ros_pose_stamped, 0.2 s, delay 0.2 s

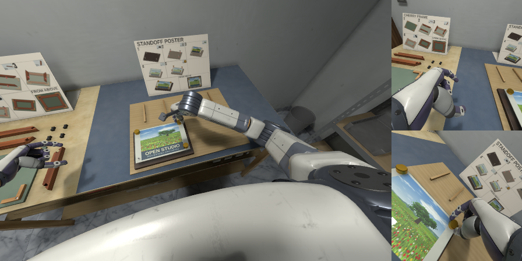R 533 -42 68, 0 0 -100, 96 28 0, 4, tips 3 33 125, 28 57 126, 6 45 69, -10 42 62, -21 41 56. L 428 401 150, 28 -58 -77, -90 -44 0, 38, tips 11 -9 124, 21 -88 125, 5 -36 72, -9 -34 63, -20 -35 59. Base. Head -15 56. Camera 118 -18 584, 54 -14 -83, -26 -97 0
right_pose: {position: {x: 0.5332, y: -0.0423, z: 0.0677}, orientation: {x: -0.600, y: -0.800, z: 0.000, w: 0.001}}
right_gripper: {position: 0.0036}
right_thumb: {thumb_x: 0.0027, thumb_y: 0.0326, thumb_z: 0.1248}
right_index: {index_x: 0.0282, index_y: 0.0572, index_z: 0.1262}
right_middle: {middle_x: 0.0063, middle_y: 0.0452, middle_z: 0.0691}
right_ring: {ring_x: -0.0099, ring_y: 0.0415, ring_z: 0.0620}
right_little: {little_x: -0.0212, little_y: 0.0405, little_z: 0.0556}
left_pose: {position: {x: 0.4277, y: 0.4010, z: 0.1500}, orientation: {x: 0.797, y: -0.497, z: 0.291, w: 0.181}}
left_gripper: {position: 0.0377}
left_thumb: {thumb_x: 0.0112, thumb_y: -0.0093, thumb_z: 0.1240}
left_index: {index_x: 0.0213, index_y: -0.0880, index_z: 0.1250}
left_middle: {middle_x: 0.0053, middle_y: -0.0358, middle_z: 0.0720}
left_ring: {ring_x: -0.0090, ring_y: -0.0344, ring_z: 0.0630}
left_little: {little_x: -0.0203, little_y: -0.0351, little_z: 0.0587}
base: {forward: 0.0000, left: 0.0000, turn_left: 0.000}
head: {pan: -0.262, tilt: 0.979}

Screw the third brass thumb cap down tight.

right_pose: {position: {x: 0.5332, y: -0.0424, z: 0.0676}, orientation: {x: -0.600, y: -0.800, z: 0.000, w: 0.001}}
right_gripper: {position: 0.0000}
right_thumb: {thumb_x: 0.0152, thumb_y: 0.0378, thumb_z: 0.1230}
right_index: {index_x: 0.0200, index_y: 0.0515, index_z: 0.1233}
right_middle: {middle_x: 0.0063, middle_y: 0.0451, middle_z: 0.0682}
right_ring: {ring_x: -0.0100, ring_y: 0.0415, ring_z: 0.0617}
right_little: {little_x: -0.0212, little_y: 0.0406, little_z: 0.0552}
left_gripper: {position: 0.0372}
left_thumb: {thumb_x: 0.0114, thumb_y: -0.0093, thumb_z: 0.1235}
left_index: {index_x: 0.0217, index_y: -0.0875, index_z: 0.1254}
left_middle: {middle_x: 0.0054, middle_y: -0.0356, middle_z: 0.0724}
left_ring: {ring_x: -0.0091, ring_y: -0.0339, ring_z: 0.0638}
left_little: {little_x: -0.0197, little_y: -0.0352, little_z: 0.0586}
base: {forward: 0.0000, left: 0.0001, turn_left: 0.000}
